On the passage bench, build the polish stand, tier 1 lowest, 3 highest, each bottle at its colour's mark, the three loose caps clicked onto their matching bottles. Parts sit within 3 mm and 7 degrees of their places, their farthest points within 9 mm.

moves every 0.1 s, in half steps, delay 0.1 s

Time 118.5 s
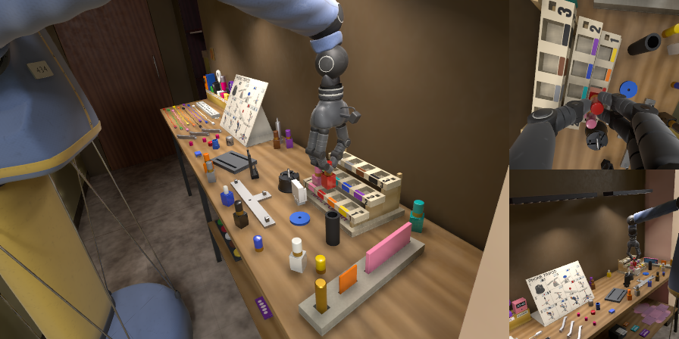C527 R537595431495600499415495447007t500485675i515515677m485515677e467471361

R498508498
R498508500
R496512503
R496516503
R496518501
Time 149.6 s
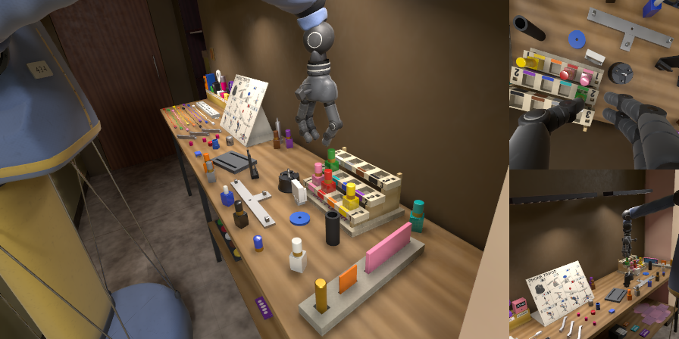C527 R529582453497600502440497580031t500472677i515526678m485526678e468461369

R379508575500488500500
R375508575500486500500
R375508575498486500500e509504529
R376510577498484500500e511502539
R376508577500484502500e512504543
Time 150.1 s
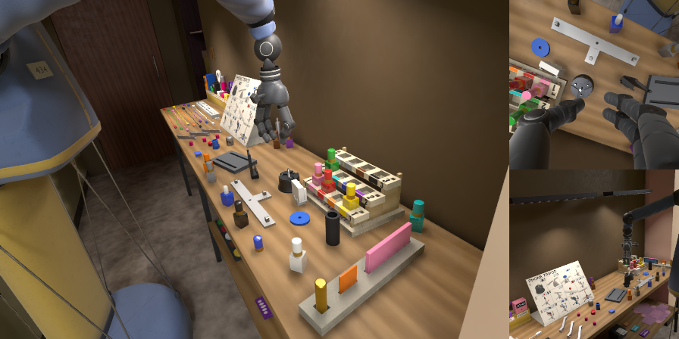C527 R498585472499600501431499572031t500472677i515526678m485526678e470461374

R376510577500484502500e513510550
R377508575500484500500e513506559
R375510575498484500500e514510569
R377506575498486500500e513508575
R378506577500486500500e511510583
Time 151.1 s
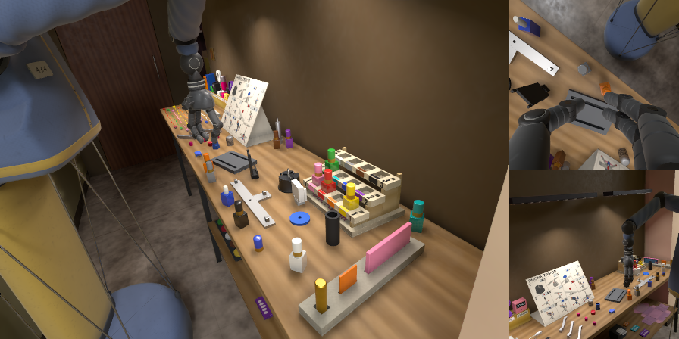C527 R439593508500600500416501554031t500472676i515526678m485526678e474466415

R478550512500498502500
R492534503
R498514500
hold
R498498502
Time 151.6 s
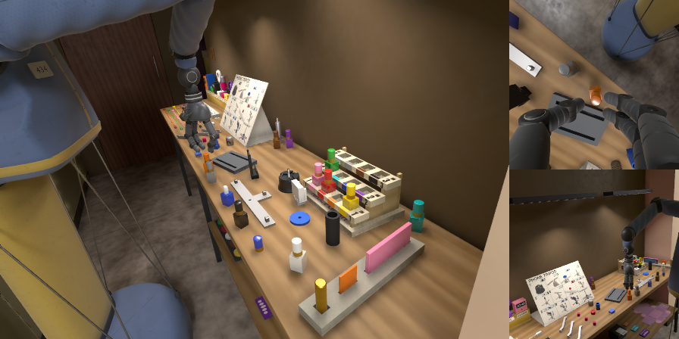C527 R437600509499600500415500553031t500472676i515526678m485526678e475472418

hold
hold
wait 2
R498500502
hold
hold
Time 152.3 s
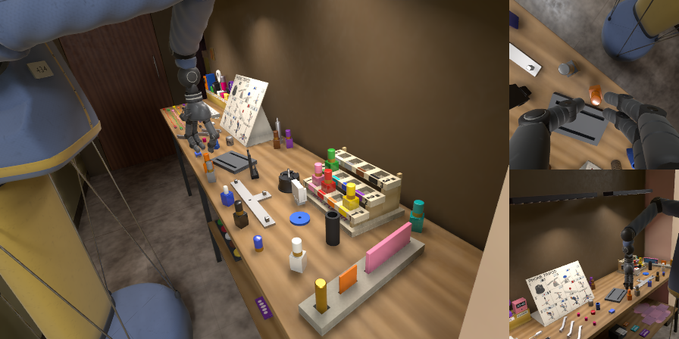C527 R437601509499600500415500553031t500472676i515526678m485526678e475473418

hold
R500508502500504498500
R501520504500506498500
R500532502500506498500e503522504
R498534502t500504500i500496500m500496500e503522504
R496528503t500512500i500488500m500488500
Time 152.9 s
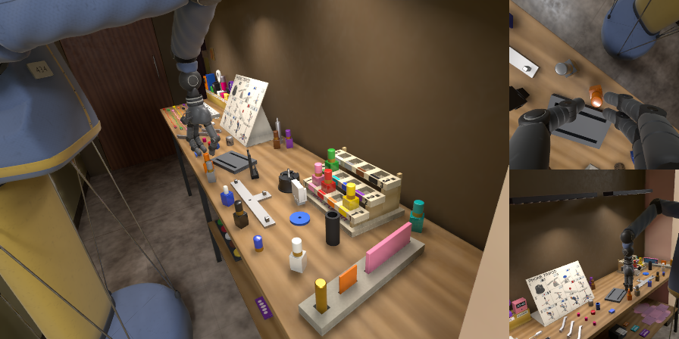C527 R437606509500600500417501556031t500473676i515526678m485526678e475476420

R496520503t500512500m500488500
R498510500t500506498i500495498m500495498
Rt500513494i500489496m500490496
Rt500520490i500482492m500485493
Rt500521490i500481493m500485494
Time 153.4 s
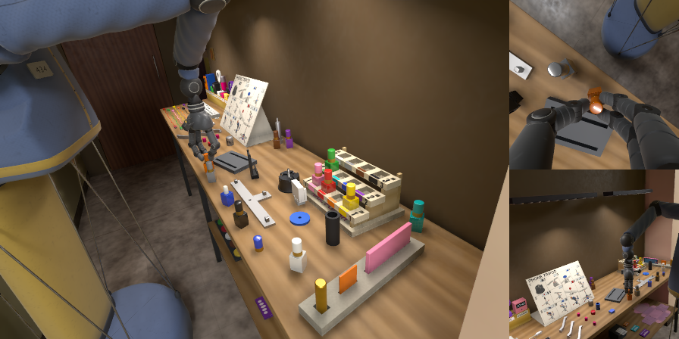C527 R437610509500600500417501556009t500484675i515517677m485514676e475479420

Rt500515493i500485494m500490496
hold
hold
R498486502
R498472502
R496450503500498500500
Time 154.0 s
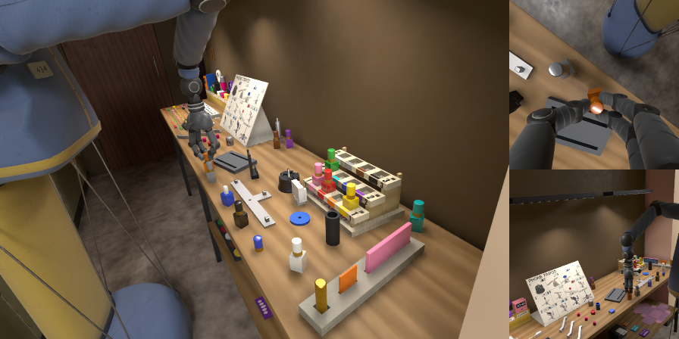C527 R438607510501600500417501556008t500484675i515517677m485513676e475477420

R498430500500496500500
R505402495500494500500e491428473
R516384487498490502500t500517493i500483494m500490496e488412457
R535382469498488502500t500519491i500481493m500488495e486418433
R558396451500486502500t500522489i500479491m500486494e484428409
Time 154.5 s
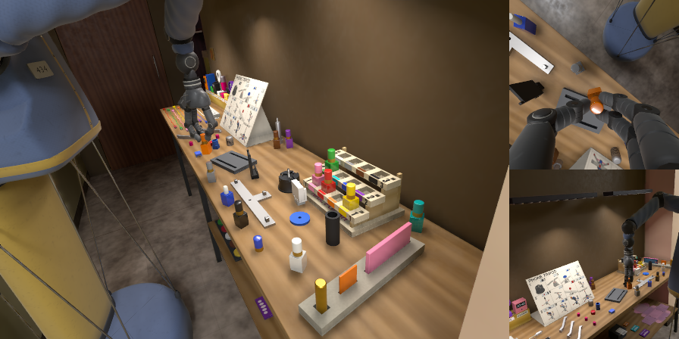C527 R443580505500600500413500549008t500485675i515517677m485513676e473459411

R581426431500484502500t500523489i500478491m500485494
R593456418500484502500
R600480413498482502500e485488393
R602492413498482500500e475458415
R602496413498480500500e472454424
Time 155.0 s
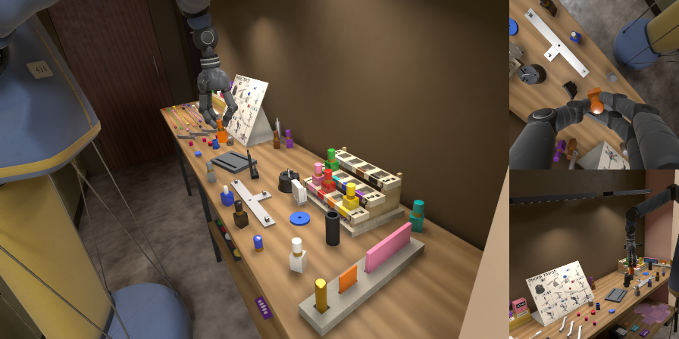C527 R465573485498600500407498536007t500485675i515517678m485512676e468448384

R600494413500480500500e474474425
R600496413500480500500e481498426
R604498410500480500500i500477490e482502434
R604498410500478500500e484502446
R602496413498478500500e487506451
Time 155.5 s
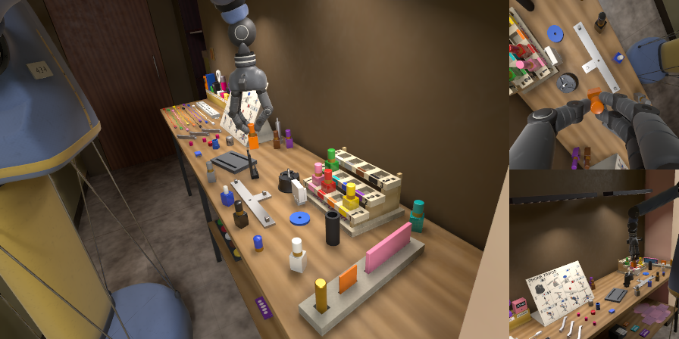C527 R493573462497600501402497518007t500485675i515517678m485512676e462445366

R602494413498480500500e492518457
R600496413498480500500
R602498413500482498500
R602496413500482498500
R602500411498482498500
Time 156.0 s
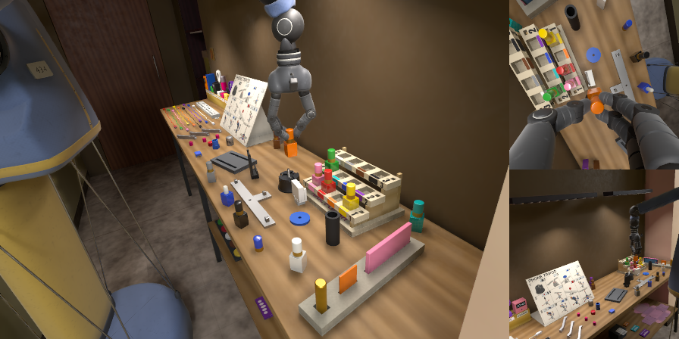C527 R520573438495600500400495501007t500485675i515517678m485512676e460447357

R599506415498484498500e506508509
R586530426498486498500
R571552441498488498500
R546574461498492498500
R527582479500494498500e522566508
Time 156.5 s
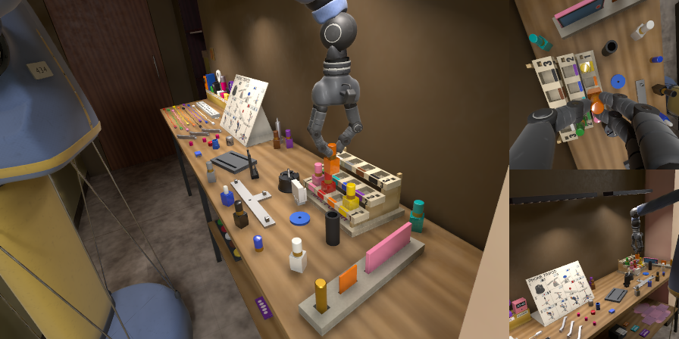C527 R541583420494600499401494489007t500485675i515517678m485512676e463454360

R509570492500494498500e517560503
R500548502
R495522505
R495506505t500517492i500480491m500489495
Rt500514494i500482493m500491497
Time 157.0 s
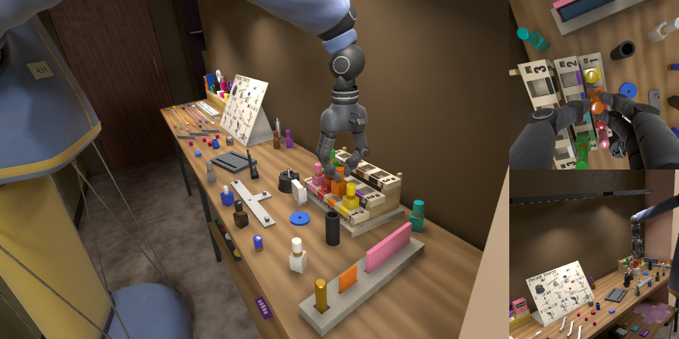C527 R542594419495600499401495486007t500485675i515517678m485512676e465462360

hold
hold
hold
R496496503
hold
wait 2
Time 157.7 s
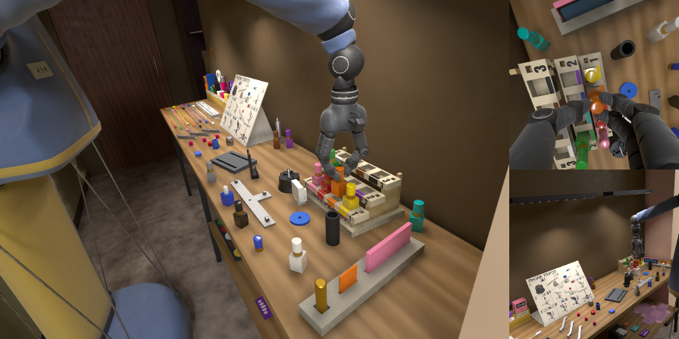C527 R542594419495600499401495486008t500485675i515517678m485513677e465462360

R496502503500504498500
R494508503499506496500
R494512503
R496510503500502498500e506530497
R498512502e505536495
R498516500e505538495
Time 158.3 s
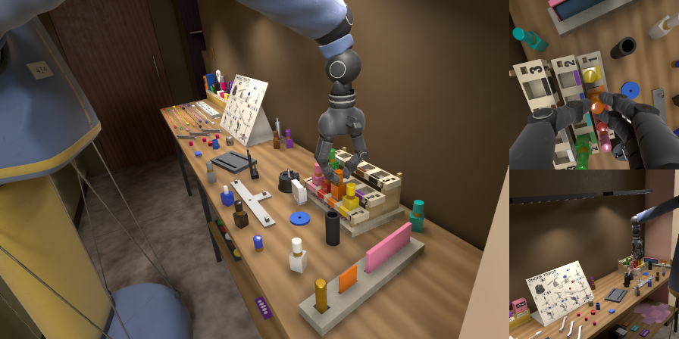C527 R542597419497600498401497490008t500485675i515517678m485513677e466466358

R498518500t500514495i500483493m500492497
R496516503
R496510503
hold
Rt500515493i500482492m500491496
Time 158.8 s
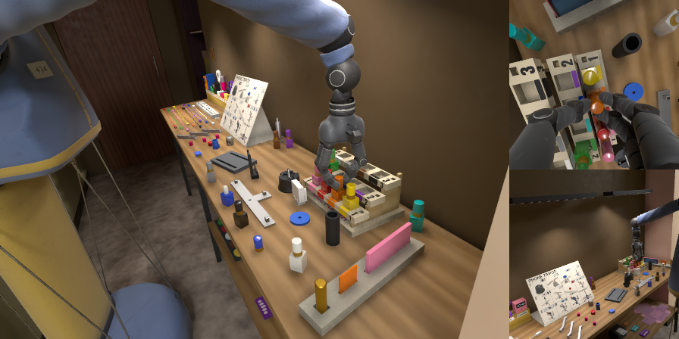C527 R542601419497600498401497490008t500485676i515517678m485513677e466469358

Rt500517492i500480491m500489495
Rt500513494i500485494m500492497
Rt500504498i500495498m500497499
Rt500499500i500501500m500501500
Rt500498500i500502500m500502500
Rt500497500i500503500m500503500
